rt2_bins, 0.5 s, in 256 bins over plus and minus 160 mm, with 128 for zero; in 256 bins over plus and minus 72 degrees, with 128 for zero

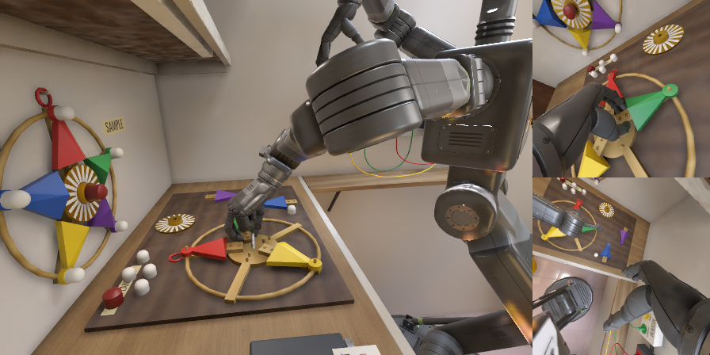R 270 155 1271, -33 -24 -91, 78 48 -40, 96, tips 15 -12 123, 21 106 124, 4 106 125, -13 107 122, -28 104 102. L 316 491 894, 3 -1 -100, -36 -93 0, 21, tips 14 -29 124, 23 -64 125, 6 -65 124, -10 -43 56, -22 -41 51. Base. Camera -117 823 1211, 69 -65 -31, -69 -72 -4

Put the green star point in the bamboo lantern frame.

0 128 128 128 128 128 128 0 128 128 128 128 128 128 128 128 128 128 128 128 128 128 128 129 128 129 128 128 128 177 127 143 131 129 120 130 128 120 130 128 128 128 128 128 128 128 128 128
